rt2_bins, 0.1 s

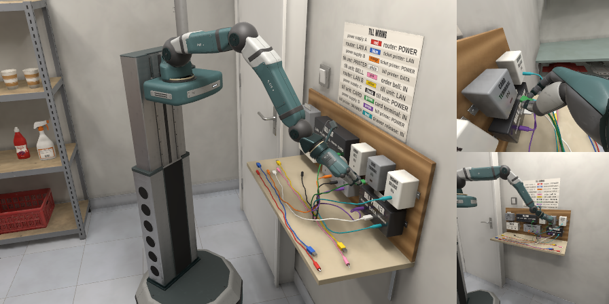R 812 -37 1083, 55 49 -68, 62 -78 -6, 3, tips 20 34 124, 17 59 126, 6 45 63. Base. Camera 1098 -1096 1664, -54 73 -41, 81 58 -3

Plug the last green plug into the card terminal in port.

0 128 128 128 122 129 131 255 128 128 128 128 128 128 128 128 128 128 128 128
